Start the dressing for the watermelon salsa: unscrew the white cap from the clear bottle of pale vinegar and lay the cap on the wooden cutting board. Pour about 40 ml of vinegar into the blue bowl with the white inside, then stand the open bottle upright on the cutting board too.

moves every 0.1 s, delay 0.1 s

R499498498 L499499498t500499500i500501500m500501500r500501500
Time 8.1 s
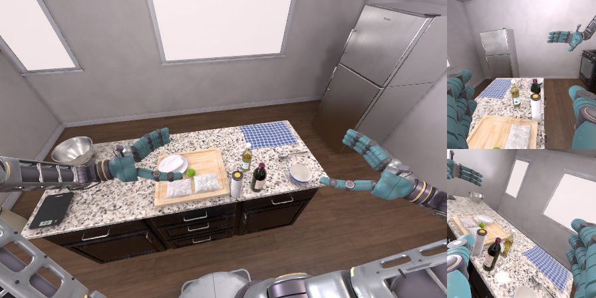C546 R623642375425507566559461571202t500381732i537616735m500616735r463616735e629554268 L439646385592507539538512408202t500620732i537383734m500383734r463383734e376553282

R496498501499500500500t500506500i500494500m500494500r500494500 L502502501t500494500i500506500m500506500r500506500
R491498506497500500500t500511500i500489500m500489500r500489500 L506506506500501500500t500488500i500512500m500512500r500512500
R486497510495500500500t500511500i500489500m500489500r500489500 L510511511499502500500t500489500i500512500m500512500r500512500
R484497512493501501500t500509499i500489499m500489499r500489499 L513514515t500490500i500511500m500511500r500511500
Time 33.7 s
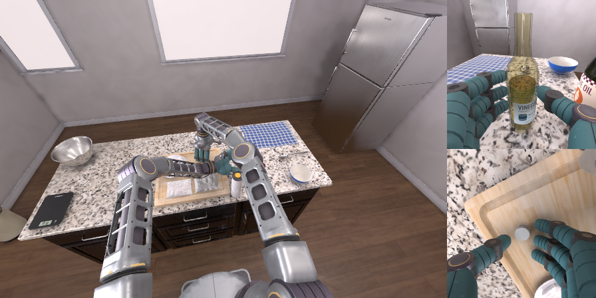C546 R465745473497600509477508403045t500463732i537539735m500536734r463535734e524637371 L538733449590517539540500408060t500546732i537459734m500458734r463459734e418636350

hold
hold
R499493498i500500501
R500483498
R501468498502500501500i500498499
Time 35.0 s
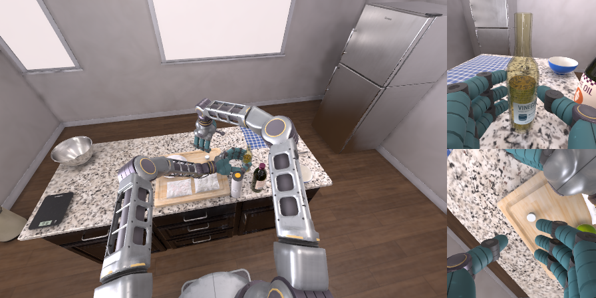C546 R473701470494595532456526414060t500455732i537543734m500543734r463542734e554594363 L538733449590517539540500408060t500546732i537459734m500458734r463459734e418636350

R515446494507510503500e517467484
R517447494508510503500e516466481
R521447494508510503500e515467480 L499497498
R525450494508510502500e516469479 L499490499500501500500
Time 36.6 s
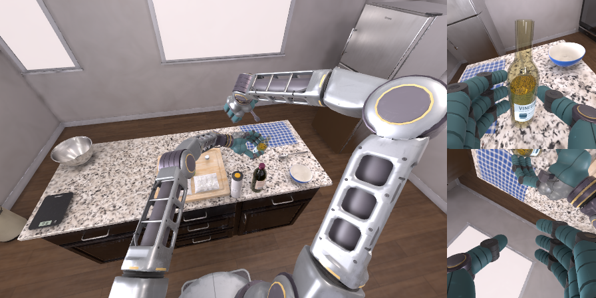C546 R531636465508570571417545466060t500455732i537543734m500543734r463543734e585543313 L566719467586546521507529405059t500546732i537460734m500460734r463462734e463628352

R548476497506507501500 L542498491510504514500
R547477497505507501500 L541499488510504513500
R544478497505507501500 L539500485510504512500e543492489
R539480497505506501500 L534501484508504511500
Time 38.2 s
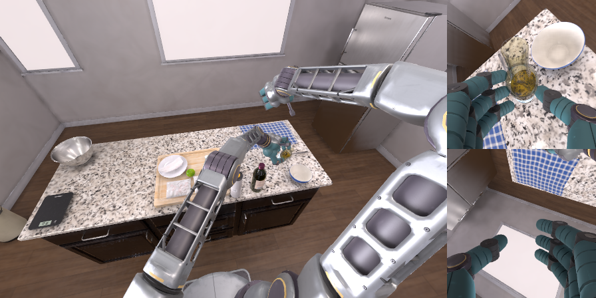C546 R572617465521558579411544491060t500455732i537543734m500543734r463543734e588534294 L601724455566571523476549416053t500543732i537459734m500462734r463472732e496619342

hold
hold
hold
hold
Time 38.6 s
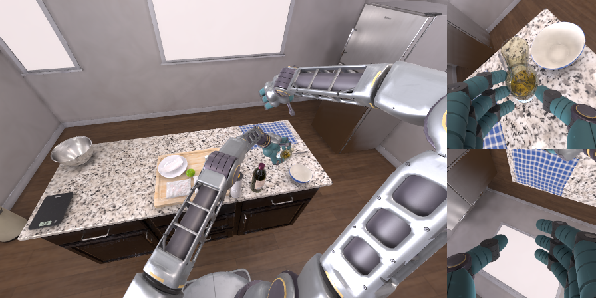C546 R572617465521558579411544491060t500455732i537543734m500543734r463543734e588534294 L601724455566571523476549416053t500543732i537459734m500462734r463472732e496619342

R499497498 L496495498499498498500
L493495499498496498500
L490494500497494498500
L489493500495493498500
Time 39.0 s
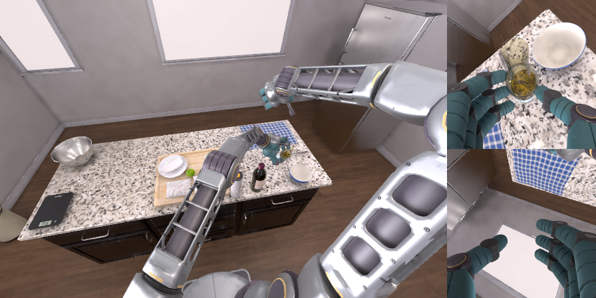C546 R572617465521558579411544491060t500455732i537543734m500543734r463543734e588534294 L599724456566571524480548414053t500543732i537459734m500462734r463472732e495616342

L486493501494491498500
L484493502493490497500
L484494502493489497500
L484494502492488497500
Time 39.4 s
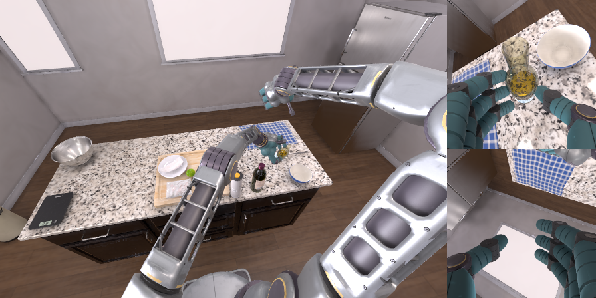C546 R572617465521558579411544491060t500455732i537543734m500543734r463543734e588534294 L594723457565571526494539408053t500543732i537459734m500462734r463472732e493612342

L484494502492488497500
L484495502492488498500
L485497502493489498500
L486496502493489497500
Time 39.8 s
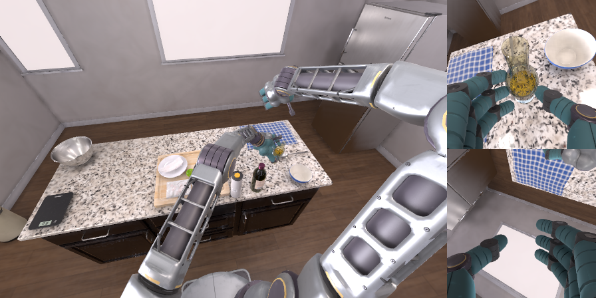C546 R572617465521558579411544491060t500455732i537543734m500543734r463543734e588534294 L588723459562573529513527405053t500543732i537459735m500462734r463472732e493609341

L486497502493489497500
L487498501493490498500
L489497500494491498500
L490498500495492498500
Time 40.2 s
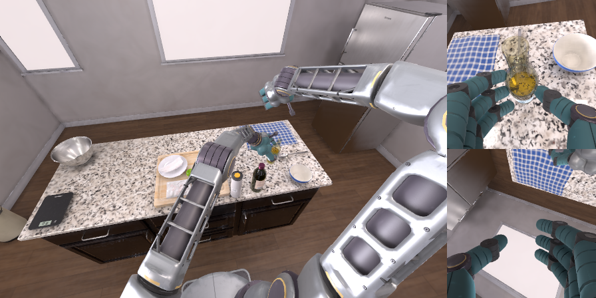C546 R572617465521558579411544491060t500455732i537543734m500543734r463543734e588534294 L582723461560574531530514406053t500543732i537459735m500462734r463472732e492607341

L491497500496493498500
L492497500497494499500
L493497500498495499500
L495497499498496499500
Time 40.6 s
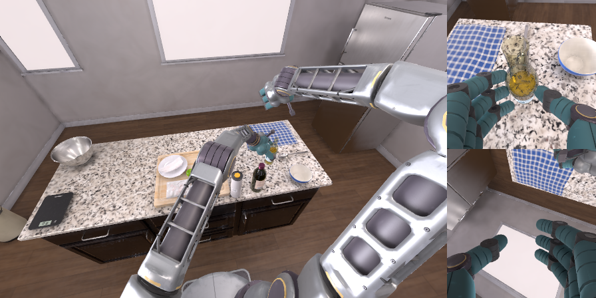C546 R572617465521558579411544491060t500455732i537543734m500543734r463543734e588534294 L579724462558575532540508409053t500543732i537459735m500462734r463472732e493606340

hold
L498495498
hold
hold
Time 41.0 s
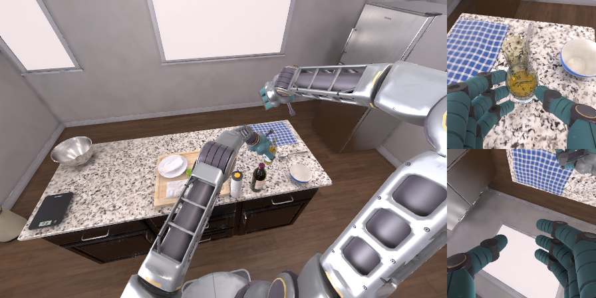C546 R572617465521558579411544491060t500455732i537543734m500543734r463543734e588534294 L578724462558575532541507409053t500543732i537459735m500462734r463472732e493606340

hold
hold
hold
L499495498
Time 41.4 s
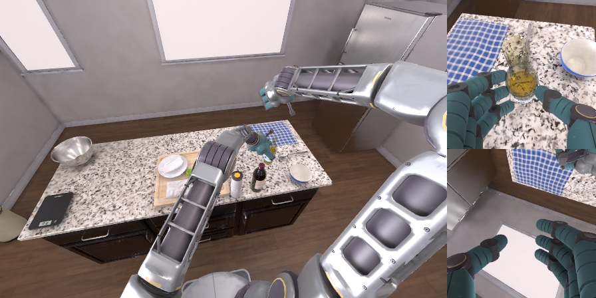C546 R572617465521558579411544491060t500455732i537543734m500543734r463543734e588534294 L579724462558575532541507409053t500543732i537459735m500462734r463472732e493606340

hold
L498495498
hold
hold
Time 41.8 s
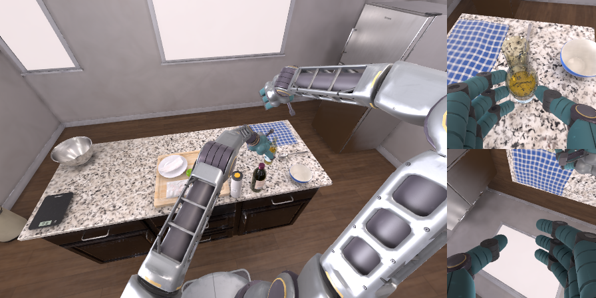C546 R572617465521558579411544491060t500455732i537543734m500543734r463543734e588534294 L578724462558575532541507409053t500543732i537459735m500462734r463472732e493606340

L499499498
L499503498
L499505498
L498503498
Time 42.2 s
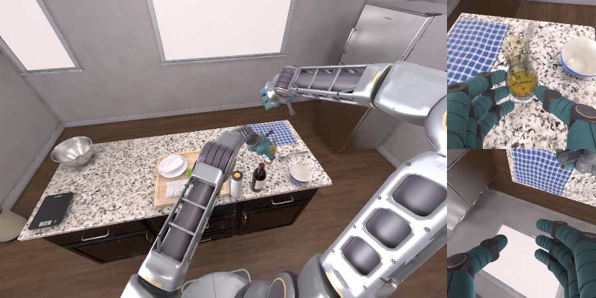C546 R572617465521558579411544491060t500455732i537543734m500543734r463543734e588534294 L579726462558575532541507409053t500543732i537459735m500462734r463472732e493608341

L498501498
L498500498
L498499498
L498501498t500486496i500513497m500507499
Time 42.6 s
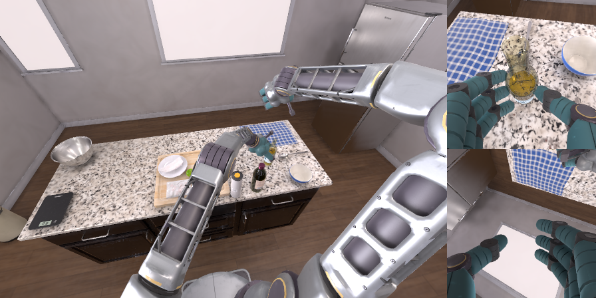C546 R572617465521558579411544491060t500455732i537543734m500543734r463543734e588534294 L579728462558575532541507409053t500543732i537459735m500462734r463472732e492609341

Lt500495499i500504499m500502500
Lt500501500i500499500m500499500r500499500
Lt500502500i500499500m500499500r500498500
Lt500502500i500499500m500498500r500497500
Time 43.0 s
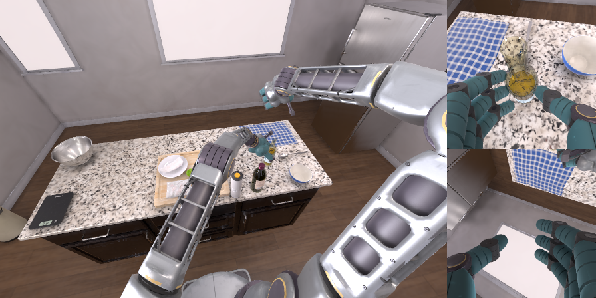C546 R572617465521558579411544491060t500455732i537543734m500543734r463543734e588534294 L578728462558575532541507409055t500544732i537457735m500460734r463472732e492609342

Lt500503500i500498500m500498500r500497500
Lt500506500i500495500m500494500r500492501
Lt500511500i500489500m500487500r500481502
Lt500515500i500485499m500482499r500476502
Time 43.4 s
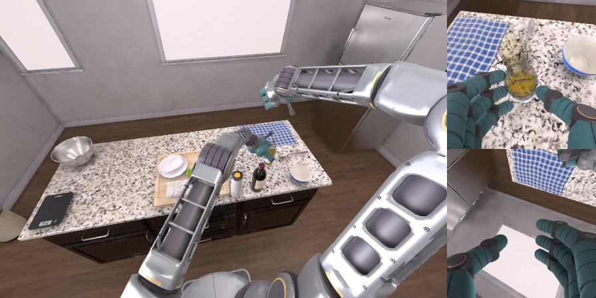C546 R572617465521558579411544491060t500455732i537543734m500543734r463543734e588534294 L579728462558575532541507409064t500548732i537453735m500456735r463466732e492609342

Lt500511500i500490500m500487500r500481502
Li500496500m500494500r500489501
hold
L499498499t500502500i500499500r500497500
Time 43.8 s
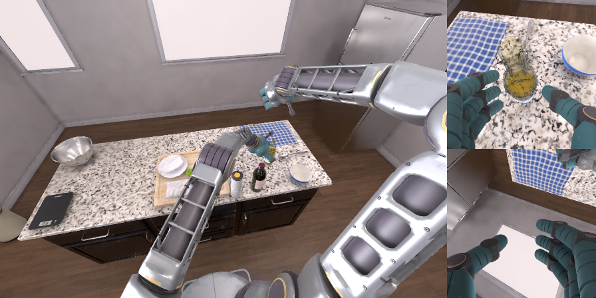C546 R572617465521558579411544491060t500455732i537543734m500543734r463543734e588534294 L579728462558575532541507409090t500560732i537442735m500442734r463444735e492609342

L499500498500500497500i500499500e498510504
L499501498501501494500
L499503499503502490500
R498498498 L499504499504502488500
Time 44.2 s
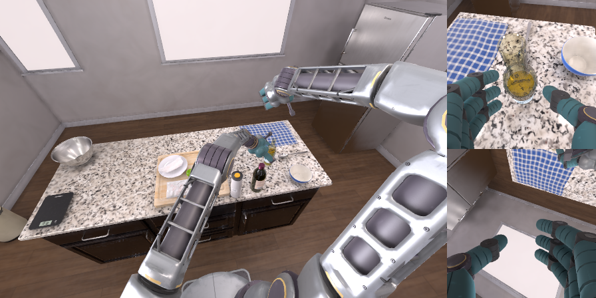C546 R572617465521558579411544491060t500455732i537543734m500543734r463543734e588534294 L579730462562571532541506409091t500561732i537441735m500442734r463442735e487611344

L499505499504502486500
L500505499504503484500
L500505499504504483500
L500505499504504483500
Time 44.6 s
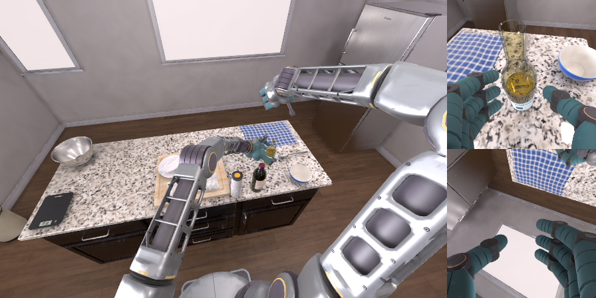C546 R572617465520558579411544491060t500455732i537543734m500543734r463543734e588534294 L580732462575556534538504408091t500561732i537441735m500442734r463442735e470621351

L500505499504503483500
L500505499504502484500
L500505499504502485500
L501504499504502486500
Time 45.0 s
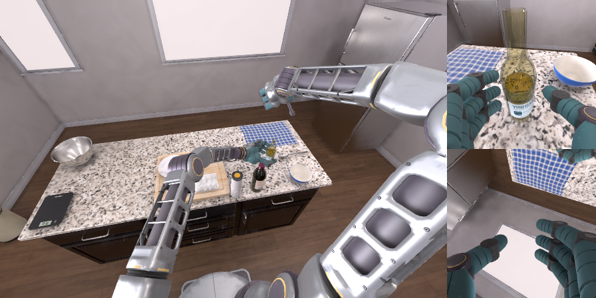C546 R572617465520558579411544491060t500455732i537543734m500543734r463543734e588534294 L582734462587537533535501406091t500561732i537441735m500442734r463442735e461639353

L501503499503502488500
L500502499503501490500t500497500i500503500m500503500r500503500
L500501499503500492500i500501500m500501500r500501500
L500501498502500494500t500490499i500505500m500505500r500505500
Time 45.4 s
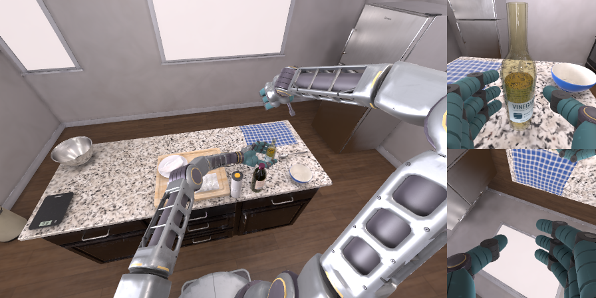C546 R572617465521558579411544491060t500455732i537543734m500543734r463543734e588534294 L583736463593521531532501405089t500560732i537442735m500443735r463443735e460654352

L500499498501500496500t500499500i500501500m500501500r500501500
Lt500492499i500505499m500505499r500505499
Lt500502501i500501500m500501500r500501500
Lt500498500i500503500m500502500r500502500
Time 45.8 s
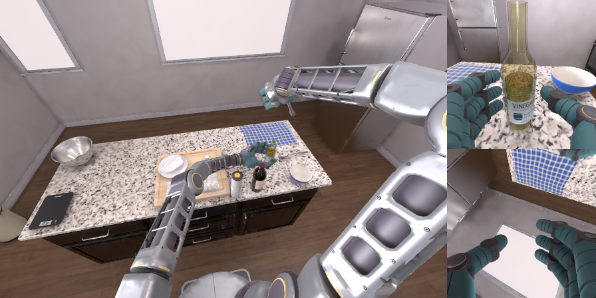C546 R572617465521558579411544491060t500455732i537543734m500543734r463543734e588534294 L583736463593517531531500405080t500554731i537446734m500446734r463446734e460658352

Lt500494501i500507501m500507501r500507501
Lt500488500i500512500m500512500r500512500
Lt500488500i500512500m500512500r500512500
Lt500489500i500512500m500499500r500499500
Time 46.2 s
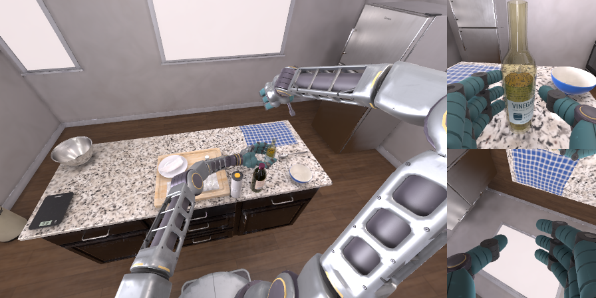C546 R572617465521558579411544491060t500455732i537543734m500543734r463543734e588534294 L583736463593517531532500405067t500548732i537454735m500453735r463453735e460658352

Lt500498499i500500499m500500499r500501499
Lt500491497i500502498m500505498r500505498
Lt500484494i500508497m500511497r500512497
Lt500483495i500510498r500512498
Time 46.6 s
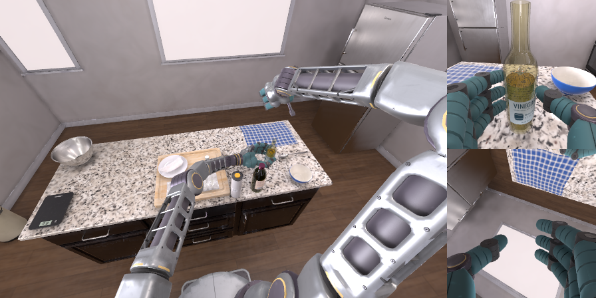C546 R572617465521558579411544491060t500455732i537543734m500543734r463543734e588534294 L583736463593517531532500405062t500543731i537456734m500454734r463454734e460658352

Lt500482495i500512498m500512498r500514498
hold
hold
L498491498
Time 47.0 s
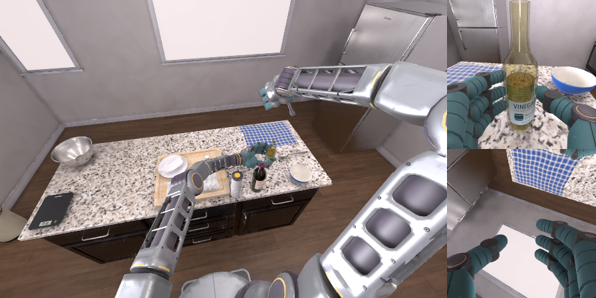C546 R572617465521558579411544491060t500455732i537543734m500543734r463543734e588534294 L583736463593518531532500405060t500543731i537457734m500455734r463455734e460658352

L498484498
L499473498501500500500
L501466498502501502500
L503468497504503506500
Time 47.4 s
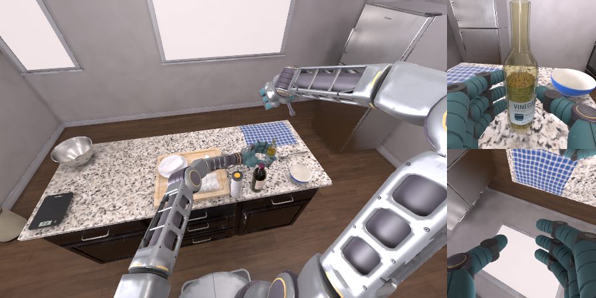C546 R572617465521558579411544491060t500455732i537543734m500543734r463543734e588534293 L583730462593518532532501405060t500543731i537457734m500455734r463455735e457649353

L506475496506505510500
L508485496507506512500
L509493496507506512500
Re500503506 L510497495508506513500e529490496
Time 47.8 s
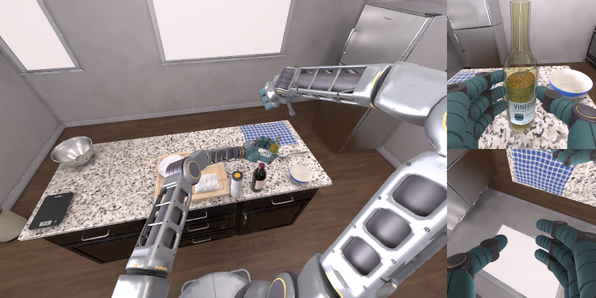C546 R572617465521558579411544491060t500455732i537543734m500543734r463543734e588534294 L586723462592529528525514404060t500543731i537457734m500455734r463455735e462638353

Re505505507 L510497495508506513500e530490495
L510495495508506513500
L509495495509505513500
L509496495509505513500
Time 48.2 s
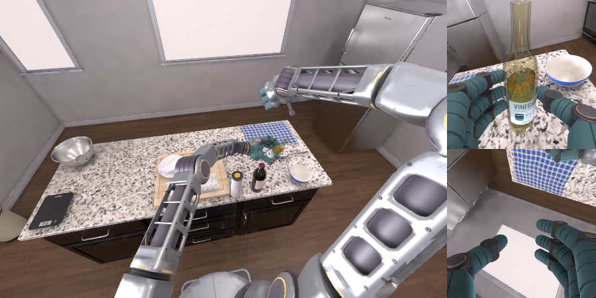C546 R572617465521558579411544491060t500455732i537543734m500543734r463543734e589535294 L590724460587543523511528405060t500543731i537458734m500455734r463456735e472631351

L508498495508505513500
L509497495508505513500
L509496495508505512500
L508496495507504511500
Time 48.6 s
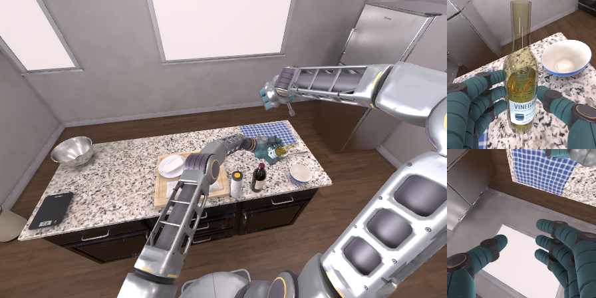C546 R572617465521558579411544491060t500455732i537543734m500543734r463543734e589535294 L595726459580556522497540409060t500544731i537458734m500456734r463456735e482626348

L506497496506504510500
L506496496506503509500
L505496496506503508500
L505497495505503507500
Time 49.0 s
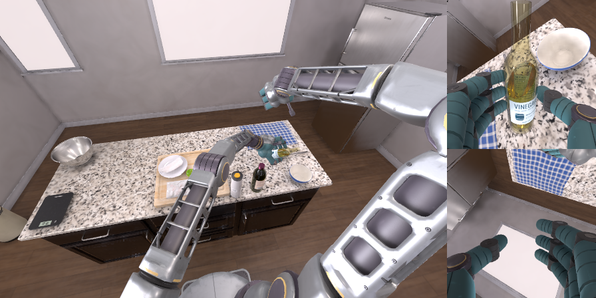C546 R572617465521558579411544491060t500455732i537543734m500543734r463543734e589535294 L598726458572565523484548413060t500544731i537458734m500456734r463456735e490623345

L503497496504502506500
L503496496503502505500
L501496497503501504500
L500496497502501502500
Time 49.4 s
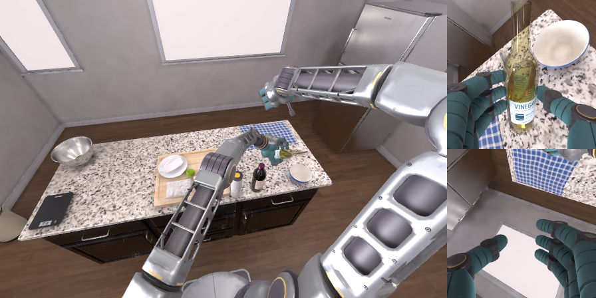C546 R572617465521558579411544491060t500455732i537543734m500543734r463543734e589535294 L600727457568570524478550416060t500544731i537458734m500456734r463456735e494622343

L499496497501500501500
hold
L498495498
L498496498501500500500
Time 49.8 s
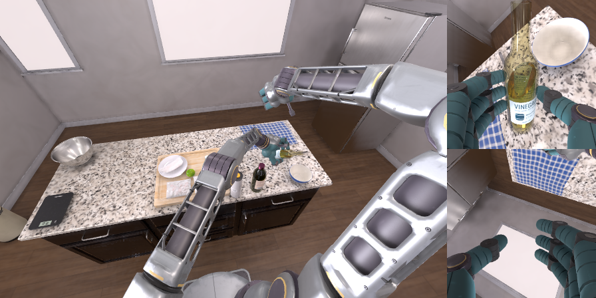C546 R572617465521558579411544491060t500455732i537543734m500543734r463543734e589535294 L600727457567570524478550416060t500544731i537458734m500456734r463456735e495622343

L497500499503500503500
L496504500505500505500
L496507501508500508500
L496509501510500510500
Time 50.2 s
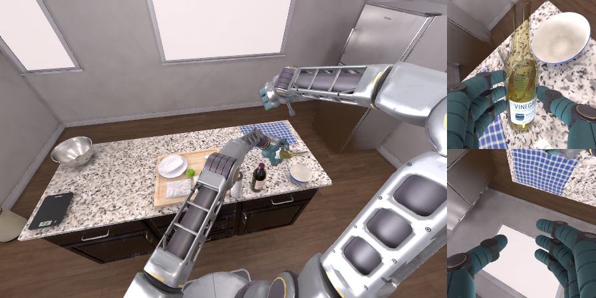C546 R572617465521558579411544491060t500455732i537543734m500543734r463543734e589535294 L599729458564572527475553419060t500544731i537458734m500456734r463456735e498621341

L497510500511500512500
L496510500512500514500
L497507499512499513500
L498504498510499511500
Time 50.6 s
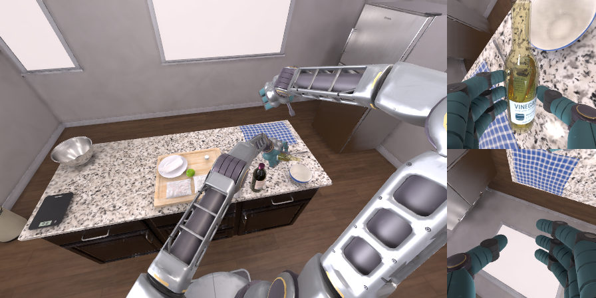C546 R572617465521558579411544491060t500455732i537543734m500543734r463543734e589535294 L598736459551577539465560428060t500544731i537458734m500456734r463456735e507618336

L498501497508499509500
L499498497507500508500
L499496497506500507500
L499494497505500506500
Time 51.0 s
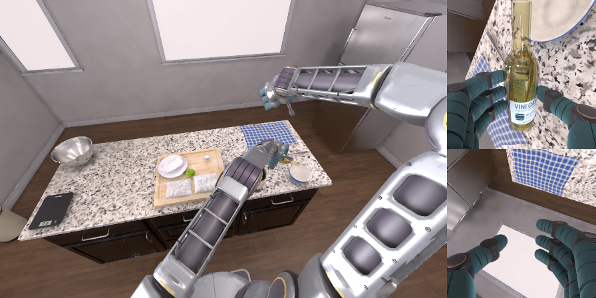C546 R572617465521558579411544491060t500455732i537543734m500543734r463543734e589535294 L597738460541577548458563435060t500544731i537458734m500456734r463456735e515616330

L500493497504500505500
L500493497504500504500
L498494497504499503500
L499494497503499502500
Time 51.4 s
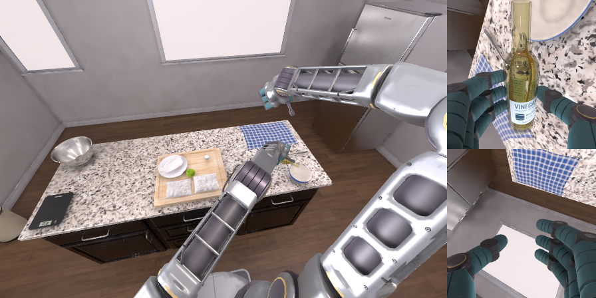C546 R572617465521558579411544491060t500455732i537543734m500543734r463543734e588535294 L597737459536577553453564439060t500544731i537458734m500456734r463456735e520615326

L499494498502500502500
L499494498502500502500
hold
hold
